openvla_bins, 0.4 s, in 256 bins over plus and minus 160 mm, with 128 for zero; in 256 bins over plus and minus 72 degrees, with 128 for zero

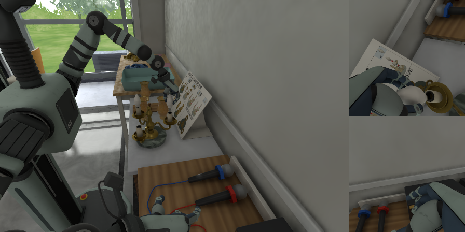R 10 192 363, 25 4 97, 95 17 -25, 47, tips 12 -1 104, 12 79 105, 5 37 62, -9 34 55. L -23 -79 876, -21 81 54, -98 -18 -11, 29, tips 13 -19 104, 20 -60 105, 5 -60 105, -8 -36 47. Base. Camera 648, 1 -83 -55

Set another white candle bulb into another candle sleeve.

128 128 128 128 128 128 147 128 128 128 128 128 128 128 128 128 128 128 128 129 139 134 128 128 127 43 128 128 128 128 128 128 128 128 128 128 128 128 128 128 128
